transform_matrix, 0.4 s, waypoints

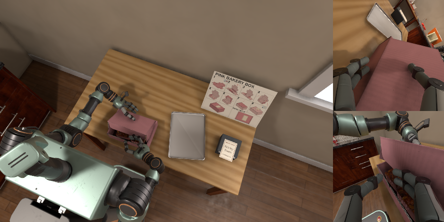R 320 -24 937, 33 89 -31, 92 -38 -12, 22, tips 0 -21 146, 12 17 146, -12 19 146. L 478 23 913, -14 -85 -51, -68 -29 67, 86, tips 0 52 145, 12 -50 146, -12 -51 147. Base. Camera 91 -341 2208, 35 14 -93, 39 -92 1
right matrix: 0.223 0.917 0.331 0.320 0.245 -0.381 0.891 -0.024 0.943 -0.117 -0.310 0.937; gripper: 0.022; thumb: 0.000 -0.021 0.146; index: 0.012 0.017 0.146; middle: -0.012 0.019 0.146
left matrix: 0.719 -0.680 -0.143 0.478 -0.443 -0.290 -0.849 0.023 0.536 0.673 -0.509 0.913; gripper: 0.086; thumb: 0.000 0.052 0.145; index: 0.012 -0.050 0.146; middle: -0.012 -0.051 0.147
base: 0.000 0.000 0.000

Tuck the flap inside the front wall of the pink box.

right matrix: 0.224 0.917 0.331 0.315 0.247 -0.381 0.891 -0.024 0.943 -0.118 -0.311 0.920; gripper: 0.025; thumb: 0.000 -0.020 0.146; index: 0.012 0.022 0.148; middle: -0.012 0.020 0.147
left matrix: 0.606 -0.792 -0.080 0.470 -0.455 -0.262 -0.851 0.025 0.653 0.552 -0.519 0.907; index: 0.012 -0.051 0.146; middle: -0.012 -0.050 0.146
